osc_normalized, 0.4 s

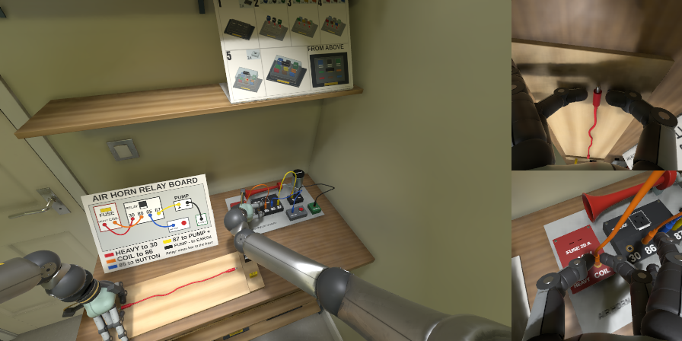R 729 -74 77, 73 -22 -65, -25 -97 4, 4, tips 0 -11 144, 23 77 145, 0 11 146, -23 78 145. L 443 366 11, -1 -22 -98, 98 17 -5, 21, tips 0 20 128, 23 -98 133, 0 -18 131, -23 -102 129. Base. Camera 139 -13 792, 75 -14 -64, -18 -98 0

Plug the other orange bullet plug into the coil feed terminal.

[-0.001, -0.001, -0.050, 0.000, 0.000, 0.000, 1.00, 0.000, 0.000, 0.000, 0.000, 0.000, 0.000, 0.000, 0.000, 0.000, 0.000, 0.000, 0.000, -0.001, -0.001, -0.002, 0.000, 0.000, 0.000, 0.65, 0.000, 0.000, 0.000, 0.000, -0.002, -0.002, 0.000, 0.000, 0.000, 0.000, 0.000, 0.000, 0.000, 0.000, 0.000]
